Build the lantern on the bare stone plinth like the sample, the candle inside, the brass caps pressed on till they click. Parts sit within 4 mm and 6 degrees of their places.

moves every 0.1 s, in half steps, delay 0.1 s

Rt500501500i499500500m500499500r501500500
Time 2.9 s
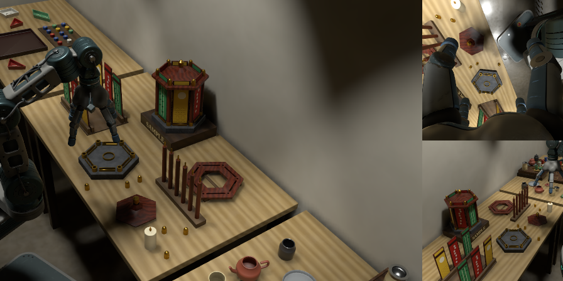C537 R426730554500600500415500552160t500407658i593500658m500593658r407500658e371696520

R500500500500510500500t500512500i488500500m500488500r512500500
R500500500500524500500
R500500500500526500500t500511499i489500499m500489499r511500499
Rt500511499i490500499m500490499r510500499
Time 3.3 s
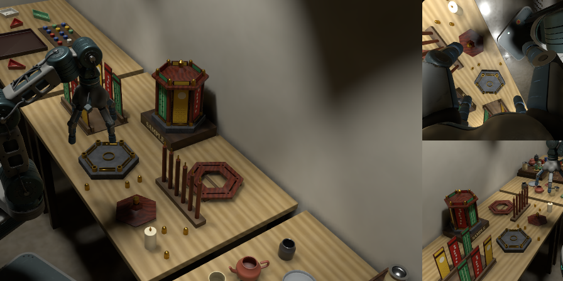C537 R426730554500600500422500563144t500419658i582500658m500582658r418500658e370696521

Rt500511500i489500500m500489500r511500500
Rt500512500i488500500m500488500r512500500
Rt500513500i488500500m500488500r512500500
Rt500512500i488500500m500488500r512500500
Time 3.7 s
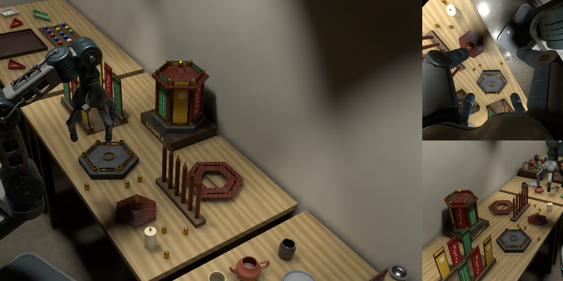C537 R426730554500600500423500564116t500434657i568500658m500568658r432500658e370696521

R500498500t500512500i488500500m500488500r512500500
R500488500t500512500i488500500m500488500r512500500e500488500
R500472500t500512500i488500500m500488500r512500500e500470500
R500458500t500512500i488500500m500488500r512500500e500458500
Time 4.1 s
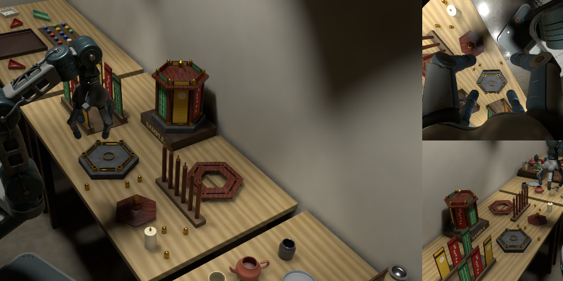C537 R426727554500600500423500564086t500449657i555500658m500554658r445500658e371694521

R500452500t500512500i488500500m500488500r512500500e502456500
R500456500t500505500i488500500m500488500r512500500e500458500
R500468500t500504500i495500500m500495500r505500500e498462499
Rt500502500i495500500m500495500r505500500
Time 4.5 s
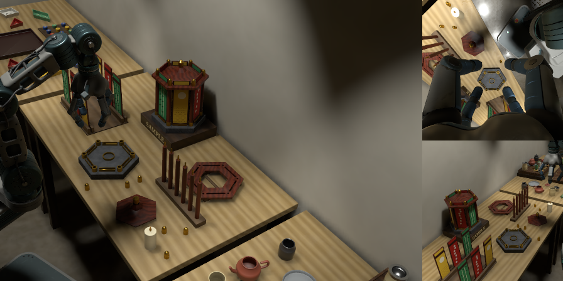C537 R426718554500600500423500564064t500459657i542500658m500542658r458500658e371685521

Rt500509498i489500497m500489497r511500497
R500500500t500501500i498500500m500498500r502500500
hold
hold
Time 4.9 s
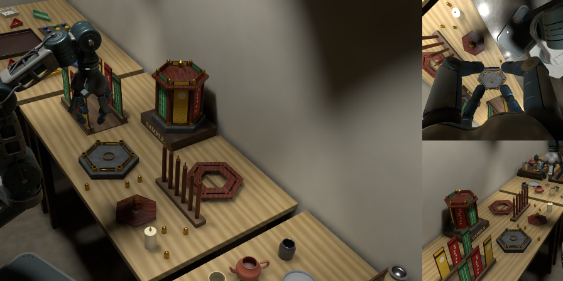C537 R426718554500600500423500564056t500463657i537500657m500537657r463500657e371684521

hold
B502500495
B506500482
B512500463
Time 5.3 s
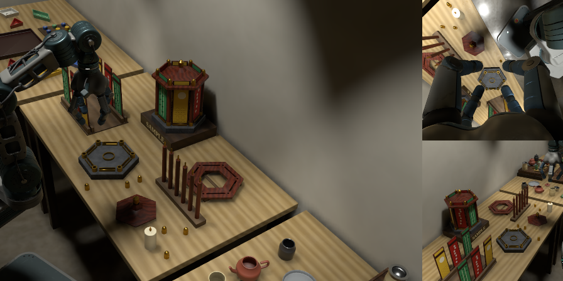C537 R427718553500600500424500565059t500461657i539500658m500539658r461500658e371684521

B516499448
R502500500 B519499441
B518499444
B515499455
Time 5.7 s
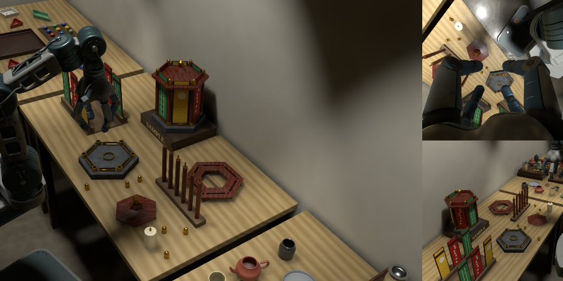C537 R433718544500600500436500577059t500461657i539500658m500539658r461500658e372684521

B510500471
B504500489
R499500502
hold
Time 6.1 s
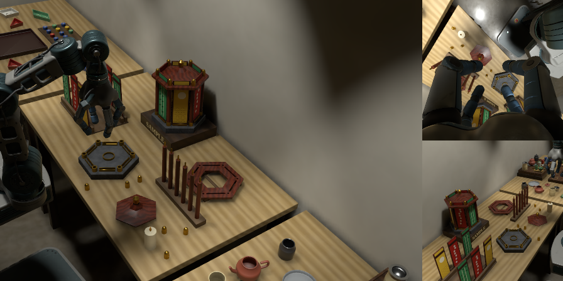C537 R435718540500600500441500580059t500461657i539500658m500539658r461500658e373684521

hold
hold
hold
hold
R506504501500502500500
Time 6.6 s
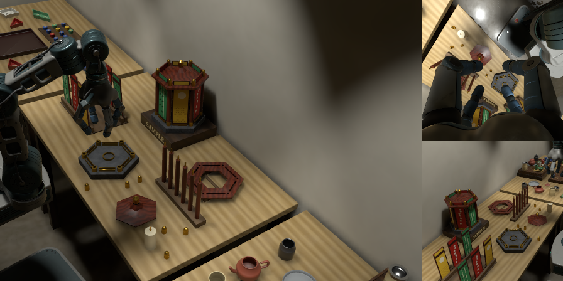C537 R435718541500600500440500580059t500461657i539500658m500539658r461500658e373684521

R525520500500508500500
R559550499500518500500
R593584493500528500500
R617616481500538500500e570502527
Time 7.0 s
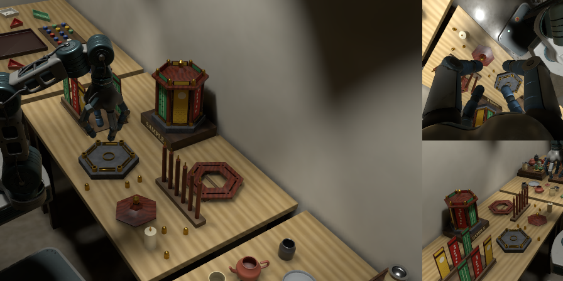C537 R443725540500600500448500585059t500461657i539500658m500539658r461500658e380684523

R623646465500546498500e583504528
R618668450500550498500e589510520
R595678433500552498500e591514510
R570674428499550496500e583518503
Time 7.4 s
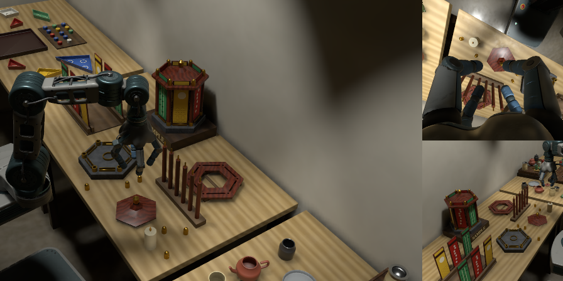C537 R467757532498600500479499598059t500461657i539500658m500539658r461500658e399686527

R542658435499546496500e571520498
R520630444499538496500e556518495
R505596458497528497500e540514495
R498556476497518497500e521508495
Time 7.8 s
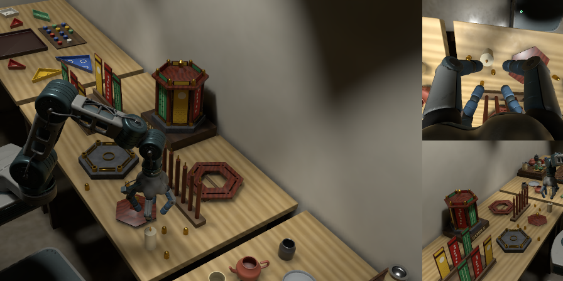C537 R475787519499600501509499600059t500461657i539500658m500539658r461500658e413690526

R500522490e506502499
hold
hold
hold
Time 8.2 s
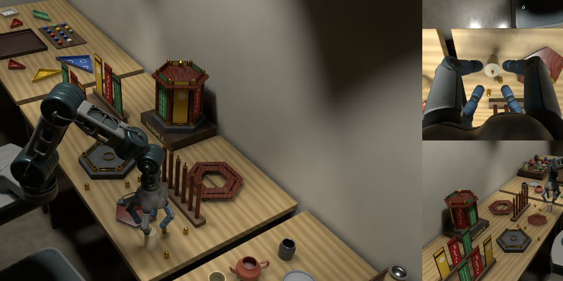C537 R475792517500600500515500599059t500461657i539500658m500539658r461500658e413691526

R500510500
R500526500
R500546500
R500560500t500505500i495500500m500495500r505500500
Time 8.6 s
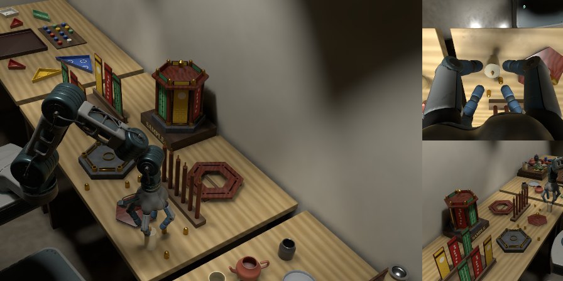C537 R475796517500600500515500599059t500461657i539500658m500539658r461500658e416692526

R500552500
R500536500t500505500i495500500m500495500r505500500
R500516500t500505500i495500500m500495500r505500500
Rt500505500i495500500m500495500r505500500
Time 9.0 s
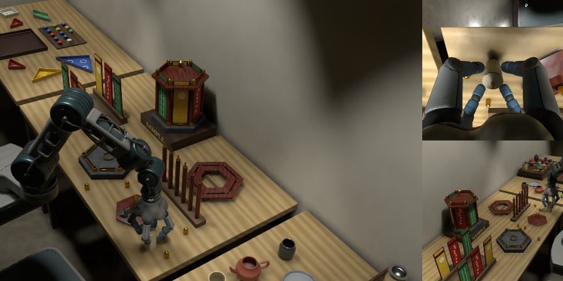C537 R475806517500600500515500599049t500467657i534500658m500534658r466500658e420695525

R500500500t500505500i495500500m500495500r505500500
Rt500505500i495500500m500495500r505500500
Rt500505500i495500500m500495500r505500500
Rt500502500i495500500m500495500r505500500
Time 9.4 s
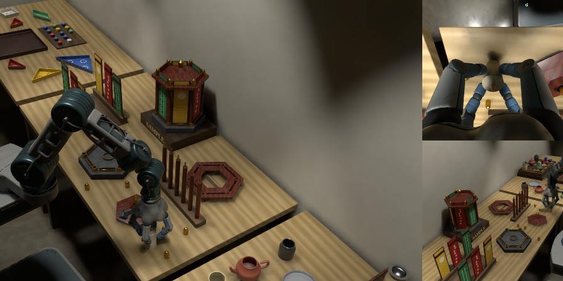C537 R475806517500600500515500599037t500472658i529500658m500529658r471500658e420695525

Rt500499500i500500499m500500499r502500500
R500492500t500507497i490500496m500490496r509500496
R500478500t500513495i482500492m500482492r517500492
R494456510t500517492i476500488m500476488r523500488
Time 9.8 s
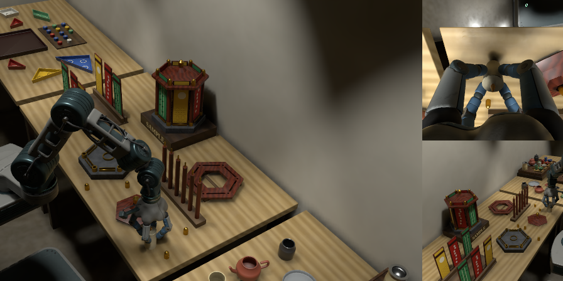C537 R475804517500600500515500599034t500474657i527500657m500527657r474500657e419694525

R486434526t500511496i483500493m500483493r515500493
R474428549t500511495i483500492m500482492r516500492
R465436570t500512494i480500491m500480491r518500491
R456452584t500514494i478500490m500478490r521500490
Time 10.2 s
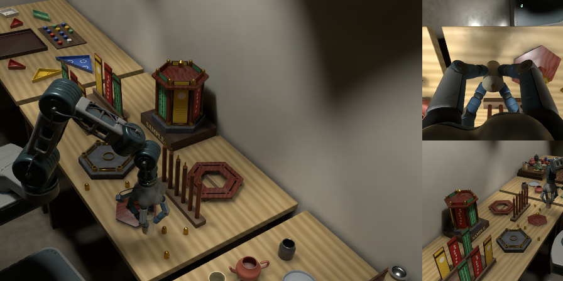C537 R470790526501600500515500599034t500474657i527500657m500527657r474500657e408688530

R451466591t500515493i477500489m500477489
R450476594
R450484596r521500490
R449488596
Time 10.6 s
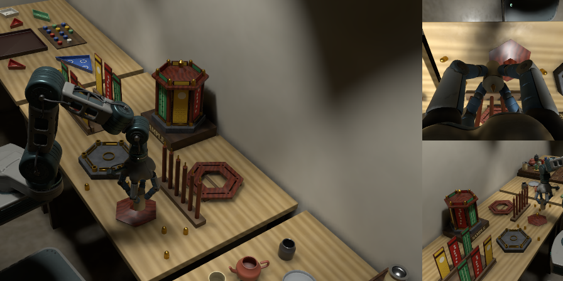C537 R460785546501600499515501599033t500475657i527500657m500527657r474500657e397685537

R449492596
R449496596
R451498598e481500515
R451498598
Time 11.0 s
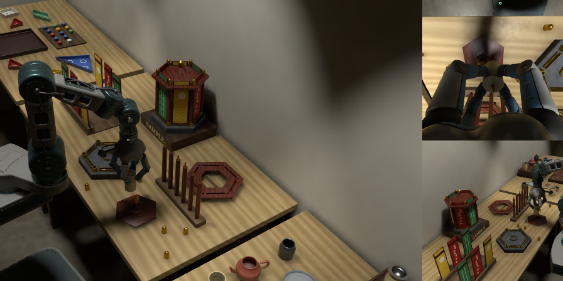C537 R450783566501600499515501599033t500475657i527500657m500527657r474500657e391684542

R449498596
R449500596
R449500596
R450498596
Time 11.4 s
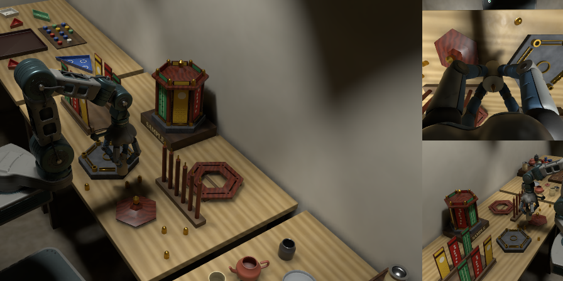C537 R439783587500600499515501599033t500475657i527500657m500527657r474500657e389684547

R449498596
R449502596
R450508594
R453520591
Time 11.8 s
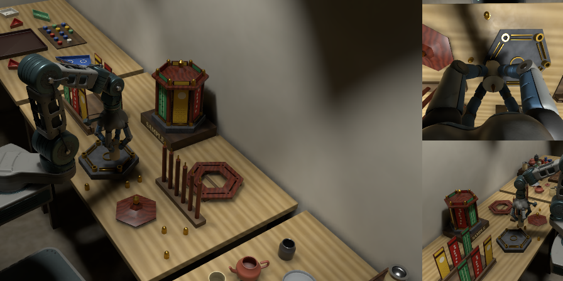C537 R428784607500600499515501599033t500475657i527500657m500527657r474500657e391684556

R458532584
R467538561
R481538533
R494526510
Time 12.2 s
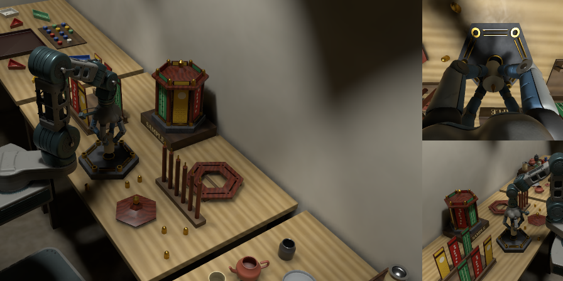C537 R421791621500600499515501599033t500475657i527500657m500527657r474500657e394684569

R500512500
Rt500512495i480500491m501480491r518500492
Rt500510497i484500493m501484493r515500494
R500498500m501484493
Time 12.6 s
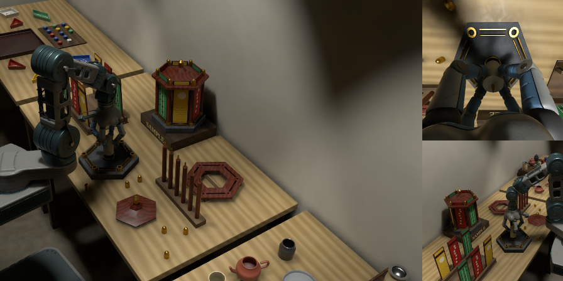C537 R421793621500600500515500599034t500474657i527500657m500527657r474500657e395684570

R500500500t500510496m501483493
R500508500m501483493r515500493
R498516499
R498524500
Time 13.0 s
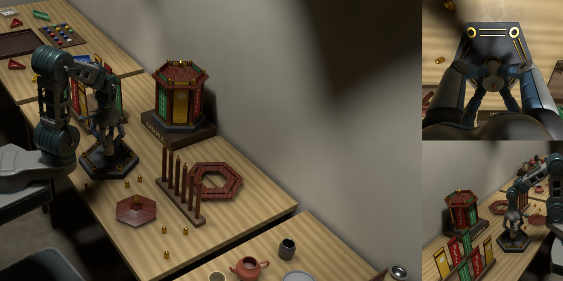C537 R421795621500600500515500599034t500474657i527500657m500527657r474500657e395685571

R500528500
R500526500
R500520500i482500492m501482492r516500492
R500514500t500512495i480500491m501480491r518500492
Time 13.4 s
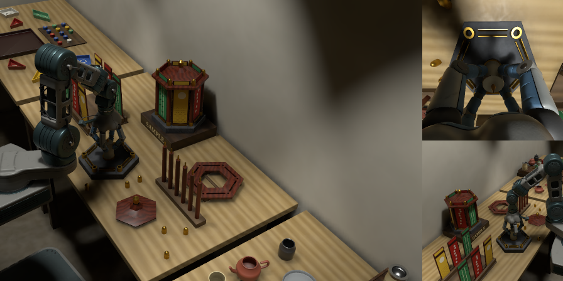C537 R421799621500600500515500599034t500474657i527500657m500527657r474500657e397685574

Rt500514494i478500490m501478490r521500490
Rt500515493i477500489m500477489r522500489
hold
Rr522500490
R500510500
R500506502
Rt500507497i488500495m500488495r511500495
R500504502t500501500i500500499m500499500r500500499
Rt500498500i502500500m500502500r498500500
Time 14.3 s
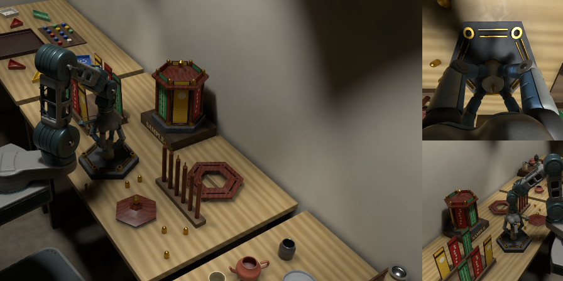C537 R421799621500600500515500599035t500474657i527500657m500527657r474500657e397685574

Rt500496500i504500500m500504500r496500500
R500504500t500493500i507500500m500507500r493500500
Rt500492500i507500500m500507500r492500500
Rt500495500i505500500r495500500
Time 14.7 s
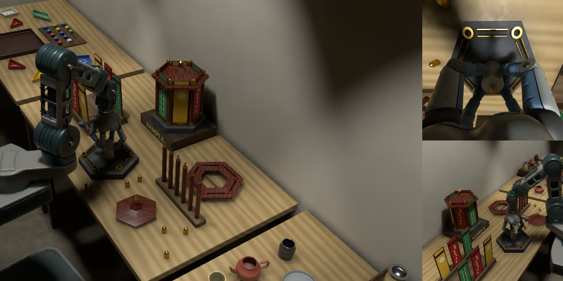C537 R421799621500600500515500599048t500467657i534500657m500533657r467500657e397685574

Rm500502500
Rr499500500
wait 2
R500488500t500510500i490500500m500490500r510500500
R500470500t500502500i495500499m500495499r504500499
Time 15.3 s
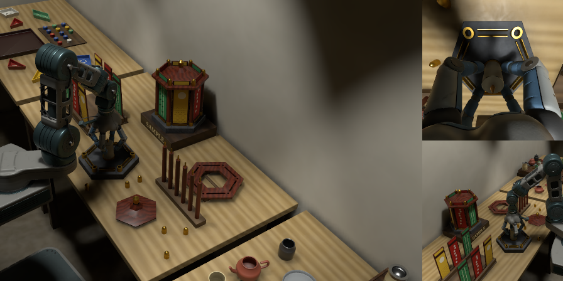C537 R421799621500600500515500599048t500467657i534500657m500534657r466500657e396685573

R500446500t500502500i497500500m500497500r502500500
R502428500t500504500i496500500m500496500r503500500
R517424492t500504501i497500501r502500501
R535428484t500504501i496500501r503500501
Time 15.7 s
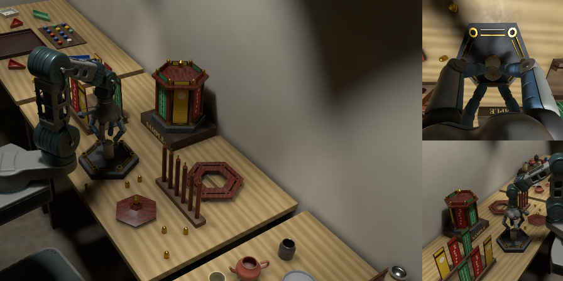C537 R422785620500600500514500599037t500472657i528500657m500528657r471500657e392684565

R558438474t500502500i497500500m500498500r503500500
R574448466t500505498i493500498m500493498r506500498
R583456460t500511496i485500494m500485494r515500494
R587460459t500502499i497500499m500497499r503500499
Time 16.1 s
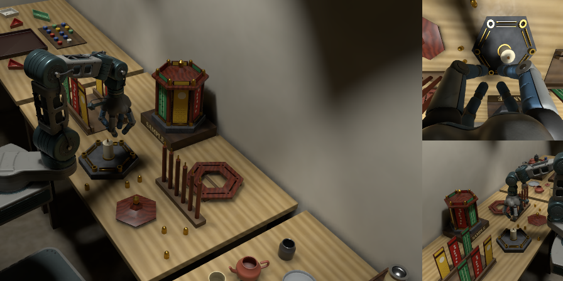C537 R437773613500600500514500599024t500478656i521500656m500521655r477500655e393684561

R587462459t500497502i504500502m500505502r497500502
R587462461
R587462461
R587464459
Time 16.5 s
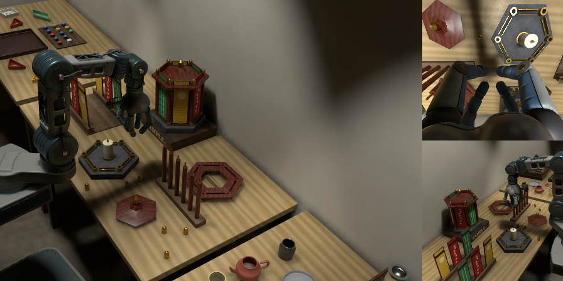C537 R455765605499600500514500599030t500475658i524500657m500524657r475500657e400685561

R587468459
R587474461i501500500
R582492462
R570508467
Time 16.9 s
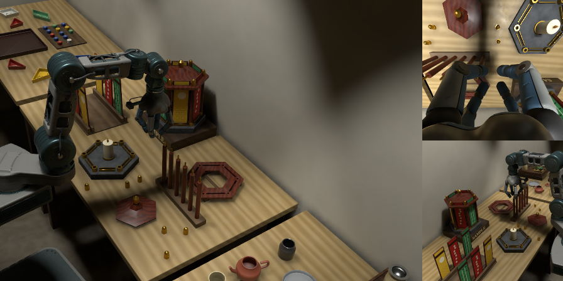C537 R473760596499600500514500599031t500475658i525500658m500525657r475500657e410687563

R544520479
R521524491
R504516499
hold
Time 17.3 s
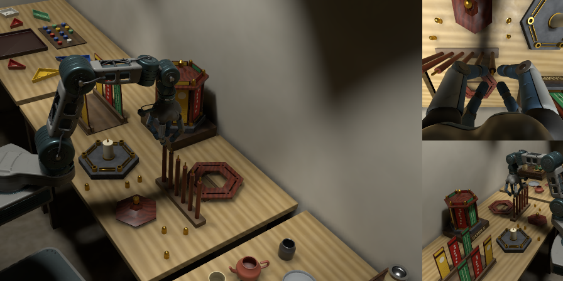C537 R479764593500600500515500599031t500475658i525500658m500525657r475500657e415689563

hold
hold
R500502500
Re504502493
R500512500
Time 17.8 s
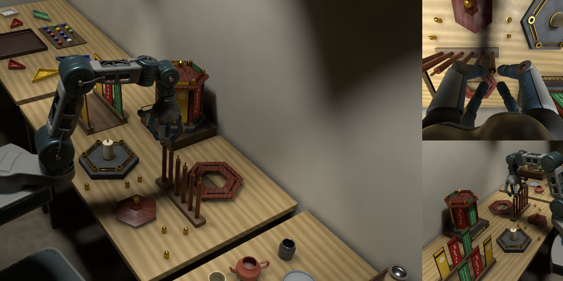C537 R479764593500600500515500599031t500475658i525500658m500525657r475500657e415689563

R500524500
R500548502
R500566500
R500576498
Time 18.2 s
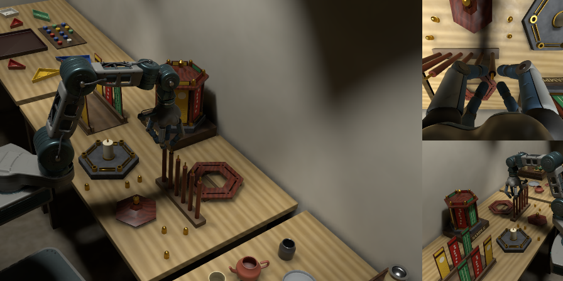C537 R479771593500600500515500599031t500475658i525500658m500525657r475500657e417690563

R500574498t500506500i495500500m500495500r504500500
R500556500
R500534500t500506500i495500500m500495500r504500500
R500516500t500506500i495500500m500495500r505500500
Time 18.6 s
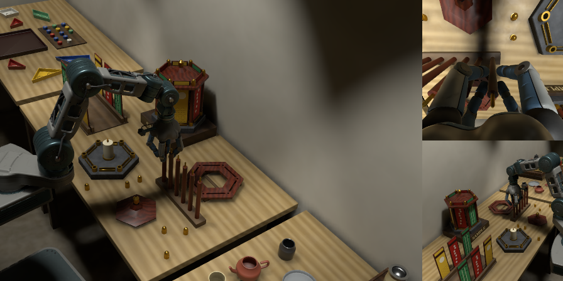C537 R479785593500600500515500599022t500480658i522500658m500521657r478500657e420691564

Rt500506500i495500500m500495500
Rt500506499i495500500m500495500r505500500
Rt500501499i495500500m500499500r505500500
Ri499500499m500500499r505500500
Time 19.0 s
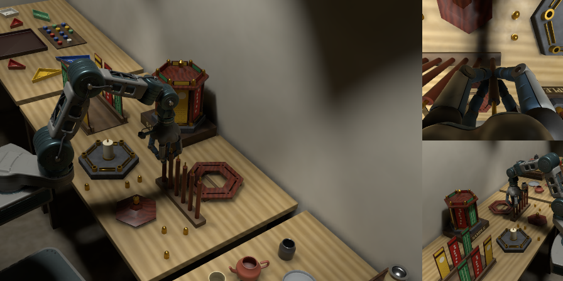C537 R479786593500600500515500599014t500485658i517500658m500518658r483500657e420692564

Ri500500499m500500499r502500500
Rt500510496i487500493m500486493r511500494
R500492500t500516492i476500487m500476488r520500488
R500476500t500516492i475500486m500475487r522500487
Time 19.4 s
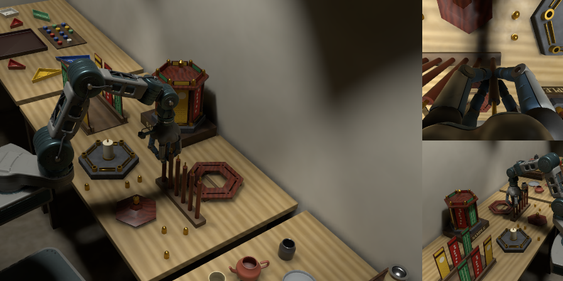C537 R479786593500600500515500599012t500486657i516500657m500518657r485500657e420691564

R495454505r521500487
R487432513m500476486
R471428533
R450444557t500516491i475500485m500474485r522500486
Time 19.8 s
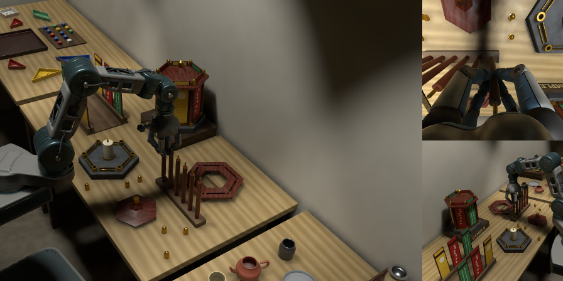C537 R478775595500600500515500599011t500487657i516500657m500517657r486500657e415689564

R434466577t500518490i472500483m500471483r525500484
R427486583t500519488i469500480m500469480r527500481
R422498580t500520488i468500479m500467479r529500480
R419504576m501467478
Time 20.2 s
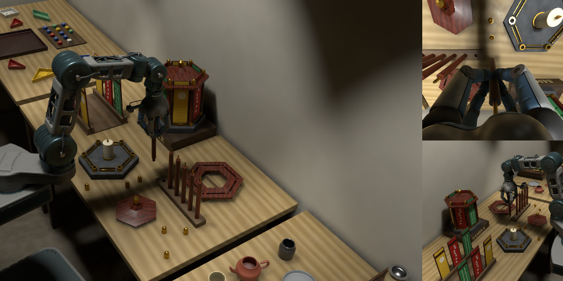C537 R464769611500600500515500599010t500487657i515500657m500517658r486500656e407687569

R414504571
R408504565
R404504555
R400504548e471494501
